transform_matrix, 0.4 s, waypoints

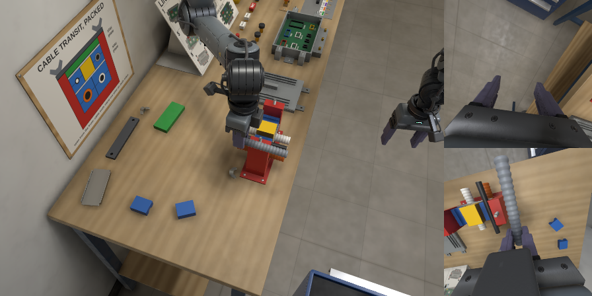R 323 -335 189, 1 0 -100, 64 -77 1, 19. L 489 81 120, 0 0 -100, -58 -81 0, 70. Base. Camera 767 -626 894, -51 27 -81, 47 88 0
right matrix: 0.766 0.643 0.009 0.323 0.643 -0.766 -0.001 -0.335 0.006 0.007 -1.000 0.189; gripper: 0.019
left matrix: 0.813 -0.582 -0.004 0.489 -0.582 -0.813 -0.001 0.081 -0.003 0.003 -1.000 0.120; gripper: 0.070
base: 0.000 0.000 0.000

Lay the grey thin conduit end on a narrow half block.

right matrix: 0.747 0.665 -0.001 0.244 0.665 -0.747 0.001 -0.255 0.000 -0.002 -1.000 0.198; gripper: 0.015
left matrix: 0.813 -0.582 -0.003 0.489 -0.582 -0.813 -0.001 0.081 -0.002 0.002 -1.000 0.120
